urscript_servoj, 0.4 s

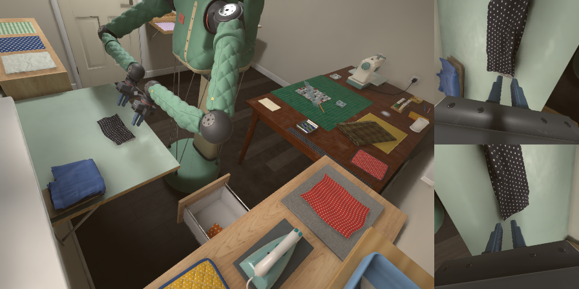R joints 45 40 -89 131 14 -91 -1, 522 -60 883, 52 1 -86, 86 1 52, 19. L joints 60 48 -106 134 17 -83 9, 520 136 883, 52 1 -85, -85 0 -52, 19. Torso joints 836. Base. Camera 837 1038 1663, -53 -50 -69, -78 61 16
servoj([0.7931, 0.6996, -1.5537, 2.2899, 0.2520, -1.5842, -0.0167]) # right
rq_move(211) # right
servoj([1.0541, 0.8374, -1.8457, 2.3392, 0.2927, -1.4410, 0.1535]) # left
rq_move(211) # left
set_torso([0.836])
set_base([0.000, 0.000, 0.0000])

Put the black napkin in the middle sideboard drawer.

servoj([0.8491, 0.6938, -1.4583, 2.2665, 0.5679, -1.6105, -0.0841]) # right
servoj([1.1471, 0.8414, -1.7902, 2.3158, 0.6299, -1.4082, 0.0658]) # left
set_base([0.000, 0.000, 0.0001])
